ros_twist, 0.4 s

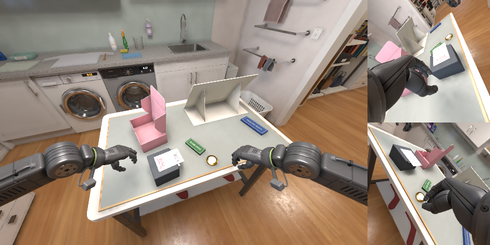R 395 -205 946, 10 10 -99, 70 70 14, 4, tips 13 31 105, 18 47 105, 4 48 105, -10 48 102, -23 49 91. L 396 206 946, 10 -10 -99, -70 70 -14, 30, tips 13 -18 104, 17 -61 106, 4 -61 105, -11 -61 102, -23 -62 92. Base. Head 0 43. Camera 134 -2 1402, 74 0 -68, 0 -100 0

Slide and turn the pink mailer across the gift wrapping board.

right_twist: {linear: {x: 0.000, y: -0.001, z: 0.000}, angular: {x: 0.00, y: 0.00, z: 0.00}}
right_gripper: {position: 0.004}
right_thumb: {thumb_x: 0.000, thumb_y: 0.000, thumb_z: 0.000}
right_index: {index_x: 0.000, index_y: 0.000, index_z: 0.000}
right_middle: {middle_x: 0.000, middle_y: 0.000, middle_z: 0.000}
right_ring: {ring_x: 0.000, ring_y: 0.000, ring_z: 0.000}
right_little: {little_x: 0.000, little_y: 0.000, little_z: 0.000}
left_twist: {linear: {x: 0.000, y: -0.001, z: 0.000}, angular: {x: 0.00, y: 0.00, z: 0.00}}
left_gripper: {position: 0.030}
left_thumb: {thumb_x: 0.000, thumb_y: 0.000, thumb_z: 0.000}
left_index: {index_x: 0.000, index_y: 0.000, index_z: 0.000}
left_middle: {middle_x: 0.000, middle_y: 0.000, middle_z: 0.000}
left_ring: {ring_x: 0.000, ring_y: 0.000, ring_z: 0.000}
left_little: {little_x: 0.000, little_y: 0.000, little_z: 0.000}
cmd_vel: {linear: {x: 0.118, y: -0.199}, angular: {z: 0.390}}
head: {pan: 0.00, tilt: 0.00}
